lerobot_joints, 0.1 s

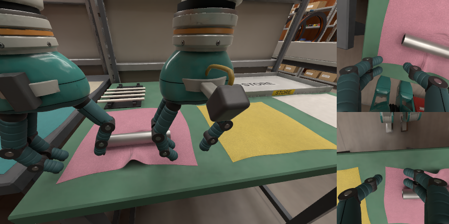R joints 96 47 -89 122 87 -74 5, 337 -69 44, 0 0 -100, 1 100 0, 41, tips 0 -30 146, 12 29 147, -12 29 147. L joints 88 53 -82 123 -95 79 11, 348 110 43, 0 1 -100, 22 -97 -1, 40, tips 0 29 145, 12 -28 147, -12 -28 146. Torso joints 482. Base. Head -9 31. Camera 197 -13 200, 84 -13 -52, -15 -99 0
{"right_j1.pos": 95.8, "right_j2.pos": 47.0, "right_j3.pos": -88.9, "right_j4.pos": 121.6, "right_j5.pos": 87.3, "right_j6.pos": -74.1, "right_j7.pos": 4.7, "right_grip.pos": 33, "right_thumb_x.pos": 0.0, "right_thumb_y.pos": -29.5, "right_thumb_z.pos": 145.7, "right_index_x.pos": 11.5, "right_index_y.pos": 28.7, "right_index_z.pos": 146.7, "right_middle_x.pos": -11.5, "right_middle_y.pos": 28.7, "right_middle_z.pos": 146.7, "left_j1.pos": 87.9, "left_j2.pos": 53.5, "left_j3.pos": -82.0, "left_j4.pos": 122.8, "left_j5.pos": -94.9, "left_j6.pos": 79.4, "left_j7.pos": 10.9, "left_grip.pos": 32, "left_thumb_x.pos": 0.0, "left_thumb_y.pos": 29.1, "left_thumb_z.pos": 145.3, "left_index_x.pos": 11.5, "left_index_y.pos": -27.6, "left_index_z.pos": 146.8, "left_middle_x.pos": -11.5, "left_middle_y.pos": -28.1, "left_middle_z.pos": 146.3, "t1.pos": 481.9, "forward.pos": 0.0, "left.pos": 0.0, "turn_left.pos": 0.0, "pan.pos": -8.5, "tilt.pos": 31.4}

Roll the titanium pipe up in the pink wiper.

{"right_j1.pos": 95.5, "right_j2.pos": 45.3, "right_j3.pos": -89.6, "right_j4.pos": 120.7, "right_j5.pos": 86.4, "right_j6.pos": -73.5, "right_j7.pos": 5.6, "right_grip.pos": 33, "right_thumb_x.pos": 0.0, "right_thumb_y.pos": -29.9, "right_thumb_z.pos": 145.7, "right_index_x.pos": 11.5, "right_index_y.pos": 29.0, "right_index_z.pos": 146.8, "right_middle_x.pos": -11.5, "right_middle_y.pos": 29.0, "right_middle_z.pos": 146.8, "left_j1.pos": 87.2, "left_j2.pos": 54.2, "left_j3.pos": -82.7, "left_j4.pos": 124.3, "left_j5.pos": -96.2, "left_j6.pos": 78.8, "left_j7.pos": 3.5, "left_grip.pos": 32, "left_thumb_x.pos": 0.0, "left_thumb_y.pos": 29.1, "left_thumb_z.pos": 145.4, "left_index_x.pos": 11.5, "left_index_y.pos": -27.6, "left_index_z.pos": 146.8, "left_middle_x.pos": -11.5, "left_middle_y.pos": -28.5, "left_middle_z.pos": 146.4, "t1.pos": 482.0, "forward.pos": -0.1, "left.pos": -0.1, "turn_left.pos": 0.0, "pan.pos": -8.5, "tilt.pos": 31.4}
